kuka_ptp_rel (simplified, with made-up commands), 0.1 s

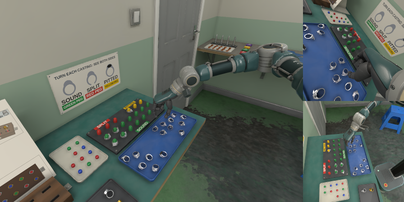R joints 87 74 -102 104 80 -37 12, 543 -289 63, 0 5 -100, 93 38 2, 18, tips 15 24 125, 15 70 126, 6 44 74, -10 40 66, -21 39 60. Torso joints 669. Base. Camera 322 292 550, 35 -76 -55, -90 -43 1

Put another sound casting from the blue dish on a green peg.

PTP_REL {A1 -1.07, A2 2.56, A3 0.53, A4 2.18, A5 5.25, A6 -0.84, A7 -10.05}
GRIP(18.5)
